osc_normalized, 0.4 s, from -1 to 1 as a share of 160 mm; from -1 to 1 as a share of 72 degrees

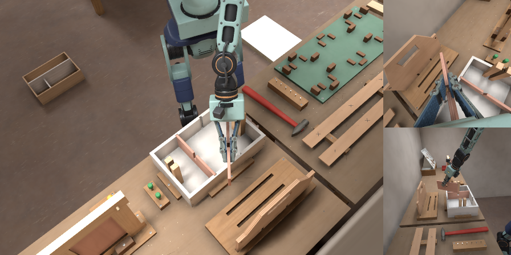R 611 -92 191, 54 -16 -82, -30 -95 -1, 9. Base. Camera 1050 -235 1092, -53 6 -84, 27 96 -10

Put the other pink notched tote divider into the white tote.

[-0.384, 0.059, -0.041, -0.002, -0.049, 0.308, 1.00, 0.000, 0.000, 0.000]
